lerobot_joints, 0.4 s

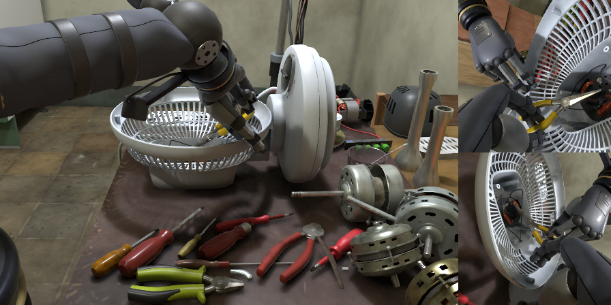R joints 86 23 -84 62 107 -51 -89, 715 -45 117, 61 9 -79, -27 96 -10, 60, tips 15 10 124, 24 84 125, 7 84 125, -10 40 66, -22 39 60. L joints 118 20 -143 85 -146 -1 -129, 691 76 108, 55 4 -84, -30 94 -15, 7, tips 15 -36 124, 23 -57 125, 6 -58 126, -10 -43 56, -22 -42 51. Torso joints 291. Camera 666 -646 396, 3 89 -45, 100 -2 2
{"right_j1.pos": 85.8, "right_j2.pos": 22.9, "right_j3.pos": -83.5, "right_j4.pos": 61.9, "right_j5.pos": 107.0, "right_j6.pos": -51.2, "right_j7.pos": -89.2, "right_grip.pos": 62, "right_thumb_x.pos": 15.0, "right_thumb_y.pos": 9.5, "right_thumb_z.pos": 124.3, "right_index_x.pos": 24.0, "right_index_y.pos": 83.9, "right_index_z.pos": 125.3, "right_middle_x.pos": 6.7, "right_middle_y.pos": 84.4, "right_middle_z.pos": 125.0, "right_ring_x.pos": -10.1, "right_ring_y.pos": 40.1, "right_ring_z.pos": 66.1, "right_little_x.pos": -21.7, "right_little_y.pos": 38.8, "right_little_z.pos": 59.5, "left_j1.pos": 117.6, "left_j2.pos": 20.2, "left_j3.pos": -143.4, "left_j4.pos": 85.0, "left_j5.pos": -145.5, "left_j6.pos": -0.9, "left_j7.pos": -128.6, "left_grip.pos": 7, "left_thumb_x.pos": 14.5, "left_thumb_y.pos": -36.2, "left_thumb_z.pos": 123.9, "left_index_x.pos": 23.5, "left_index_y.pos": -57.2, "left_index_z.pos": 125.5, "left_middle_x.pos": 6.1, "left_middle_y.pos": -58.3, "left_middle_z.pos": 125.8, "left_ring_x.pos": -10.4, "left_ring_y.pos": -43.0, "left_ring_z.pos": 55.7, "left_little_x.pos": -21.9, "left_little_y.pos": -41.6, "left_little_z.pos": 50.9, "t1.pos": 290.8}

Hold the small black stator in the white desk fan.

{"right_j1.pos": 85.8, "right_j2.pos": 23.0, "right_j3.pos": -83.6, "right_j4.pos": 62.0, "right_j5.pos": 107.0, "right_j6.pos": -51.2, "right_j7.pos": -89.2, "right_grip.pos": 62, "right_thumb_x.pos": 15.1, "right_thumb_y.pos": 9.3, "right_thumb_z.pos": 124.3, "right_index_x.pos": 24.0, "right_index_y.pos": 84.1, "right_index_z.pos": 125.3, "right_middle_x.pos": 6.7, "right_middle_y.pos": 84.6, "right_middle_z.pos": 125.1, "right_ring_x.pos": -10.2, "right_ring_y.pos": 40.2, "right_ring_z.pos": 65.7, "right_little_x.pos": -21.5, "right_little_y.pos": 38.8, "right_little_z.pos": 59.6, "left_j1.pos": 117.8, "left_j2.pos": 20.4, "left_j3.pos": -143.4, "left_j4.pos": 85.2, "left_j5.pos": -145.5, "left_j6.pos": -0.9, "left_j7.pos": -128.6, "left_grip.pos": 0, "left_thumb_x.pos": 18.5, "left_thumb_y.pos": -54.2, "left_thumb_z.pos": 117.9, "left_index_x.pos": 21.9, "left_index_y.pos": -47.6, "left_index_z.pos": 122.5, "left_middle_x.pos": 5.7, "left_middle_y.pos": -48.5, "left_middle_z.pos": 121.7, "left_ring_x.pos": -10.6, "left_ring_y.pos": -43.4, "left_ring_z.pos": 55.5, "left_little_x.pos": -21.5, "left_little_y.pos": -41.5, "left_little_z.pos": 50.8, "t1.pos": 290.9}
